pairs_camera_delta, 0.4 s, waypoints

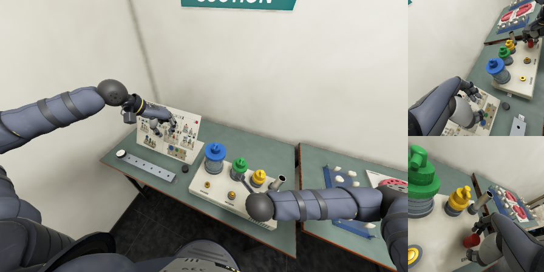R 235 280 555, 0 69 73, 88 -34 32, 40, tips 15 19 125, 24 74 126, 7 74 126, -10 40 65, -22 40 59. L -156 -15 549, 0 68 73, -87 36 -33, 26, tips 15 -26 124, 24 -67 125, 6 -67 126, -10 -40 66, -21 -39 60. Base. Camera 1472, 0 -68 -73

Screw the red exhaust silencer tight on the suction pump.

R: position x=+0 y=-1 z=+0 rotation rx=-0.1 ry=-24.8 rz=-26.1 grip=+1 thumb thumb_x=+0 thumb_y=-1 thumb_z=+0 index index_x=+0 index_y=+0 index_z=+0 middle middle_x=+0 middle_y=+0 middle_z=+0 ring ring_x=+0 ring_y=+0 ring_z=+0 little little_x=+1 little_y=-1 little_z=+1 | L: position x=+1 y=+0 z=+0 rotation rx=+0.0 ry=-0.5 rz=-0.2 grip=+1 thumb thumb_x=+0 thumb_y=+1 thumb_z=+1 index index_x=+0 index_y=+0 index_z=+0 middle middle_x=+0 middle_y=+0 middle_z=+0 ring ring_x=+0 ring_y=+0 ring_z=+0 little little_x=+0 little_y=+0 little_z=-1 | base forward=+0 left=+0 turn_left=+0.0
